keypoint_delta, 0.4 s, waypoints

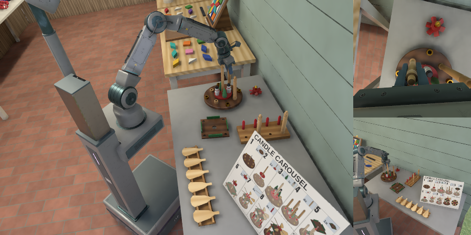R 189 876 1304, 23 97 10, 39 0 -92, 18. Base. Camera 1027, -10 67 73, 99 14 0

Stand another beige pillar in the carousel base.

R500517501506500484492500515 B500500500
